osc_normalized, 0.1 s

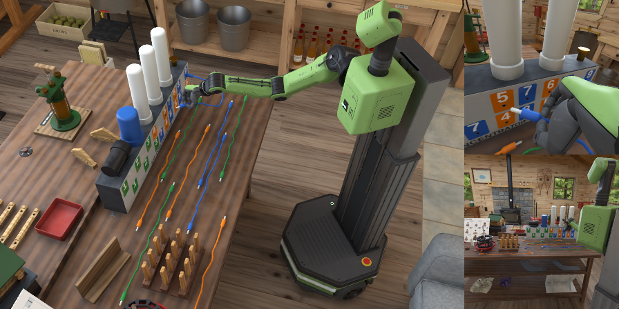R 608 -457 944, 42 8 -91, 19 -98 0, 0, tips 18 36 106, 19 53 107, 7 44 64, -10 42 57. Base. Camera 908 978 2345, -22 -61 -76, -94 33 0

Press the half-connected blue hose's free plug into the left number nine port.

[-0.028, -0.059, 0.011, 0.067, 0.013, -0.147, 1.00, 0.000, -0.012, 0.011, -0.001, 0.012, 0.011, 0.000, 0.000, 0.000, 0.000, 0.007, -0.006, 0.000, 0.000, 0.000]
